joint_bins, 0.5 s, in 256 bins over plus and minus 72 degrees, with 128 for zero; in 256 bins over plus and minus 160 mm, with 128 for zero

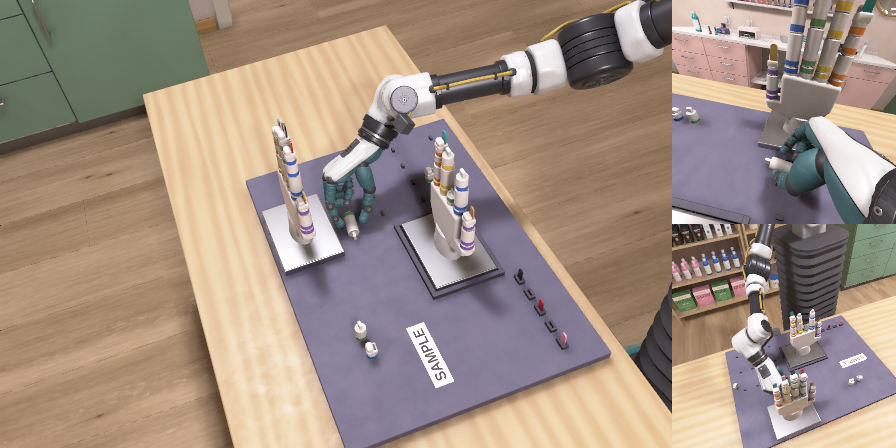R joints 27 38 53 70 -48 -10, 554 -490 888, 22 46 -86, 95 -30 8, 14, tips 15 27 124, 15 67 125, 6 44 74, -10 40 66, -21 39 60. Torso joints 451. Base. Camera 885 211 1783, -26 -60 -76, -87 49 -9

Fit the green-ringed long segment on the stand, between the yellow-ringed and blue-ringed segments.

131 126 120 130 129 121 37 128 128 128 128 128 128 128 128 128 128 128 128 128 128 128 128 128 128 128
